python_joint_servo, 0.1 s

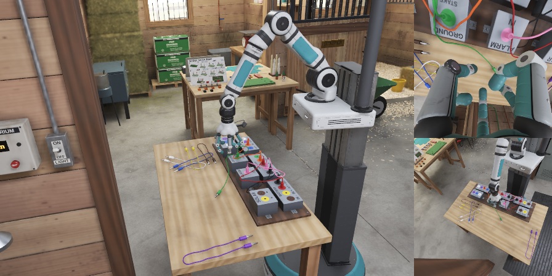R joints -9 35 114 6 28 -57, 536 92 180, 3 6 -100, 49 87 7, 45, tips 0 -31 147, 26 -8 108, 18 25 147, -18 24 147, -26 -8 108. Torso joints 882. Base. Camera 642 1468 891, -1 -91 -42, -100 3 -5
arm.servo_j([-0.161, 0.618, 1.998, 0.113, 0.487, -1.000])
arm.gripper.move(0.045)
arm.move_thumb(0.000, -0.031, 0.147)
arm.move_index(0.026, -0.008, 0.108)
arm.move_middle(0.018, 0.025, 0.147)
arm.move_ring(-0.018, 0.024, 0.147)
arm.move_little(-0.026, -0.008, 0.108)
torso.move(0.882)
base.move(0.000, 0.000, 0.000)

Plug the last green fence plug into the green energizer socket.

arm.servo_j([-0.215, 0.716, 1.911, 0.162, 0.455, -0.991])
arm.gripper.move(0.046)
